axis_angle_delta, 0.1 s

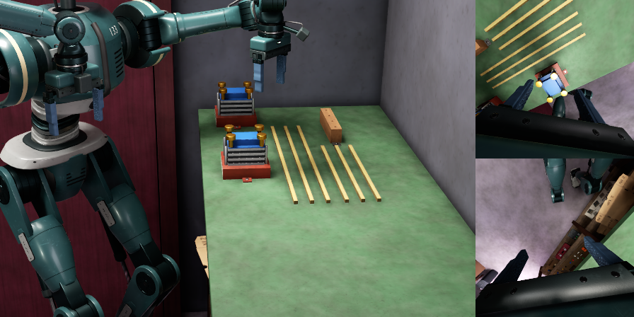R 291 -198 1051, 0 0 -100, 0 100 0, 110. L 439 291 1057, 0 0 -100, 5 -100 0, 80. Base. Camera 1562 -1133 1623, -60 70 -39, 76 65 0

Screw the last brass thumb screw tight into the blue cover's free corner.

right position: 0.0 0.0 0.0
left position: 0.7 0.2 2.9; rotation: 0.97 0.18 -0.17 0.1
base: 0.0 0.0 0.0
